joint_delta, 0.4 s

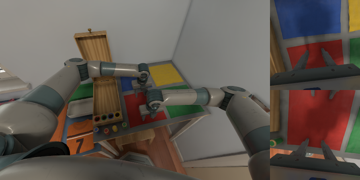R joints 65 22 -96 123 59 -89 79, 414 -25 22, 5 2 -100, 39 -92 0, 56. L joints 71 21 -93 95 -112 83 -80, 589 50 23, 5 2 -100, 39 -92 0, 56. Torso joints 904. Base. Head 10 52. Camera 131 13 675, 60 11 -79, 17 -98 0

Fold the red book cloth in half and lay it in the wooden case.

R495500497495493504497500 L496498498492496495496500 B500500500 E499500
